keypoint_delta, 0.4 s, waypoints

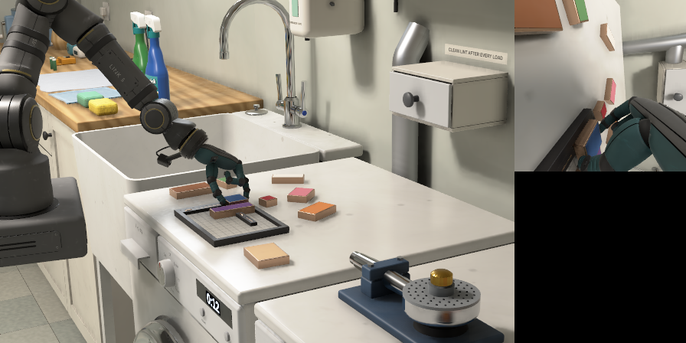R -64 496 1603, 27 80 -54, 90 -1 43, 23, tips 13 15 104, 13 63 105, 5 38 53. Base. Camera 1373, -1 27 96, 100 4 0

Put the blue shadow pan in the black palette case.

R500502500514500506488501494t500502499i500496499m500500500 B501500500
